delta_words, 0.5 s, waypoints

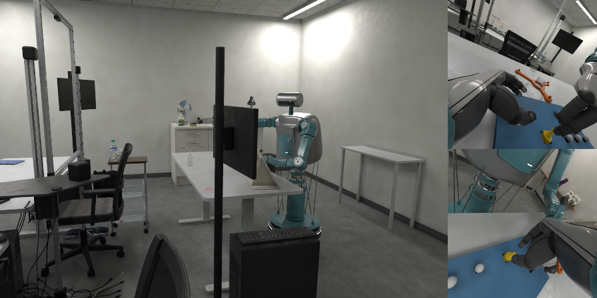R 199 559 2725, 0 100 1, 74 0 -67, 10, tips 15 28 124, 15 64 125, 7 43 74. L 173 566 2643, -39 34 86, 91 0 42, 48, tips 15 -16 124, 24 -78 125, 6 -78 125. Base. Camera 626, 0 17 99, 100 -1 0

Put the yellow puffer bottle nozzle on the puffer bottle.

R down 12 near 1 tipaway 0 open 1t500500500i499499500m500500500 L right 0 close 10t500498500i500508500m500506500 B500500500
